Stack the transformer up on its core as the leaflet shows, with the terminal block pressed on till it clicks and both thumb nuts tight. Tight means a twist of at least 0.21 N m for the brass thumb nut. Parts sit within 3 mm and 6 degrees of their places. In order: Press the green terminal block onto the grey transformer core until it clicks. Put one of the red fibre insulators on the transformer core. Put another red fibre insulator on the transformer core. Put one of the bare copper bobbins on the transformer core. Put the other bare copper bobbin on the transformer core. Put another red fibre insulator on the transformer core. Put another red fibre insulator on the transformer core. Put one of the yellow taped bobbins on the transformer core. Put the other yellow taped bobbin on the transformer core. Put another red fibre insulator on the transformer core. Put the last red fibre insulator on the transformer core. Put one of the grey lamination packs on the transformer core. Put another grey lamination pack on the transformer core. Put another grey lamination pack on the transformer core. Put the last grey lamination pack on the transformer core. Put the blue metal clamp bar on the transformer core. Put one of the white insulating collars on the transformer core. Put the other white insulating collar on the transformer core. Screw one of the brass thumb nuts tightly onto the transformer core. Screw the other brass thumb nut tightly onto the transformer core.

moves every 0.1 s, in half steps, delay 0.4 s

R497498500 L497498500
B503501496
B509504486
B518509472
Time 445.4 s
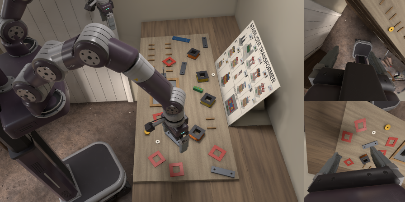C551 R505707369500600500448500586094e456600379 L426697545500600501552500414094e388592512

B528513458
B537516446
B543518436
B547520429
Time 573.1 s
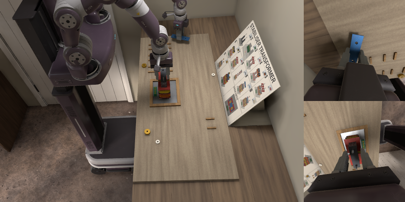C551 R495713453500600500400500500038e455598450 L523737559501600499457500410029e481626552

R485530402 L473458398498536501500
R485532402 L472458397498536501500
R484532400 L472458397498536501500
R486530403 L472458397498536501500
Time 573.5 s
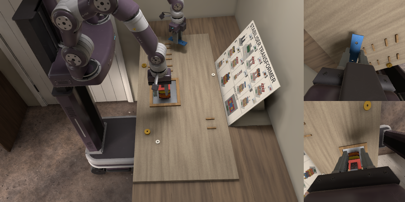C551 R493718432500600501400500500038e456600439 L518728538501600500437501422029e476616540

R488530405 L473460398498536501500
R487530415 L473460398498536501500
R488530427 L473458398498536501500
R491530444498500501500 L473460398498536501500
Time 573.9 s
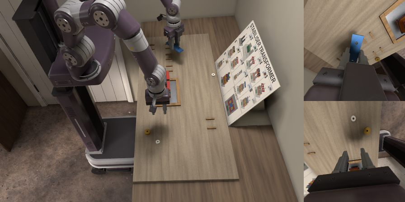C551 R490724411500600502400500500038e458605427 L512720516501600500419501441029e470609528

R494530462 L473464398498536501500
R495528479 L473472398498534501500
R497522492 L472478397498534501500
R499512498 L472486401498532501500
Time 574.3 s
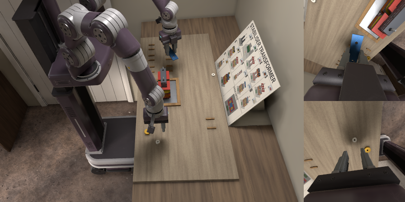C551 R487731394500600501400500500038e459612415 L507711494501600501407501464029e463605517

L475490412497526500500
L478494427497518500500
L484494440498512501500
L487496458
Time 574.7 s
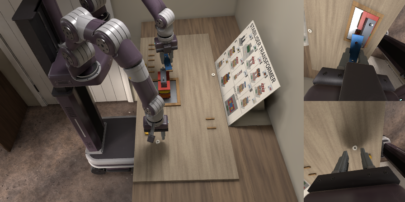C551 R487736390499600501400499500038e461617410 L502706475500600501401500485029e459605507

L492496471
R497498502 L494496485499500498500
hold
hold
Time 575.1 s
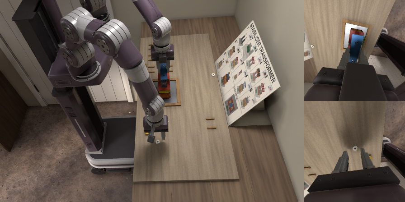C551 R487737390500600501400500500038e461618410 L497705457500600500400500500029e457608498

hold
hold
hold
hold
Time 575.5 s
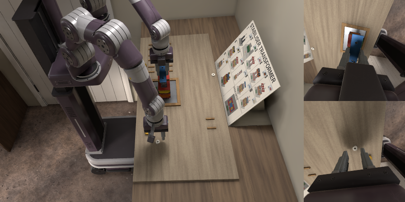C551 R487737390500600501400500500038e461618410 L497705454500600500400500500029e456609496

R498496504 L498498504
hold
L498498504
hold
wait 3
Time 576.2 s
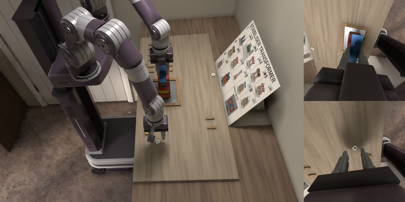C551 R487737390500600501400500500038e461617410 L497705455500600500400500500029e456609496

hold
R498516504499500498492 L498502514
R495534504 L499506526497502500500
R495540504499500498500 L500510530
R497538502 L500510530
R497530502 L498510524500500500500
R497520502 L499510516
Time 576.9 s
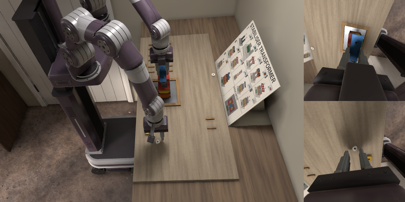C551 R487738390500600501400500500030e462618410 L497705456500600500400500500029e456609497

R498508501 L499510508
L499512506
L498518504
L497522502
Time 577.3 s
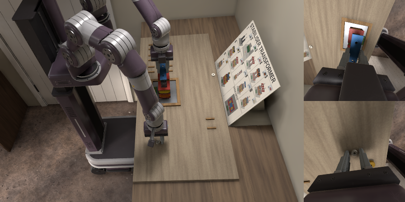C551 R486747390500600501400500500030e464625408 L497708461500600499400500501029e457608500

L497520502
L497514502
L497506502
hold
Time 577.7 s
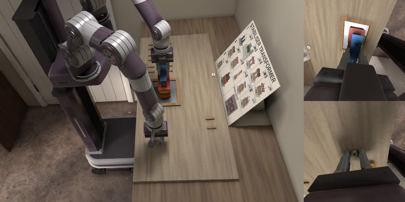C551 R486748390500600500400500500030e464626407 L497712462500600499400500501029e458609499

hold
R497498502500500500470 L498500501497500500513
hold
L500498503500500500500
hold
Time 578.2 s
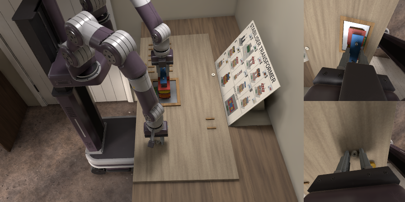C551 R486748390500600500400500500030e464626407 L497715462500600499400500501029e459611498

R500490503 L500488503
R499474506 L501472504
R501454519 L517454510499494498500
R504438536 L540446518498486497500
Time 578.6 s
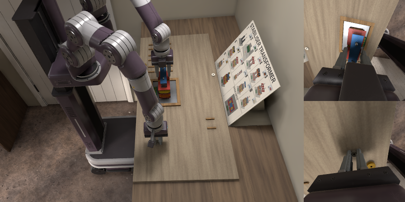C551 R486748390500600500400500500017e464626407 L497715462500600498400500501042e459611498

R507432557 L559454526498476497500
R507434574 L568474529496468495500
R510442585 L570494528498462494500
R512446591 L569510526497462492500
